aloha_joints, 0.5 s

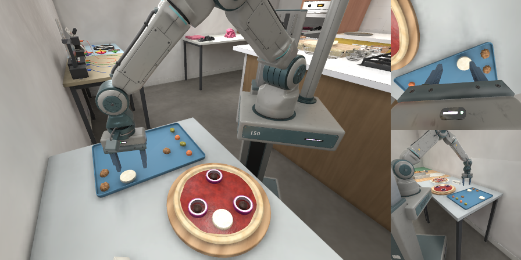R joints 42 46 -13 91 14 44 -85, 416 -442 882, 0 -1 -100, 40 -92 1, 66. Torso joints 544. Base. Camera 771 -159 1285, -81 -19 -56, -22 98 -1
[0.732, 0.809, -0.235, 1.590, 0.244, 0.764, -1.485, 0.60, 0.544, 0.000, 0.000, 0.000]

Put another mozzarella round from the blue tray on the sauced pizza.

[0.805, 0.919, -0.214, 1.489, 0.242, 0.745, -1.541, 0.60, 0.544, 0.000, 0.000, 0.000]
